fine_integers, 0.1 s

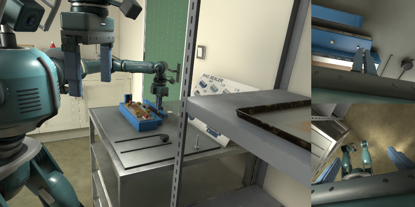R 379 -173 383, 0 0 -100, 0 -100 0, 110. L 392 499 109, 0 1 -100, 60 -80 -1, 5. Base. Camera 577 -549 481, -18 93 -31, 98 21 5
37915,-17293,38331,-31407,5,5,11000,39226,49911,10915,-29754,-9875,29,500,0,0,0

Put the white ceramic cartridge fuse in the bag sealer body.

37918,-17295,38332,-31414,4,-3,11000,35972,53736,11015,-29700,-10025,30,545,0,0,0
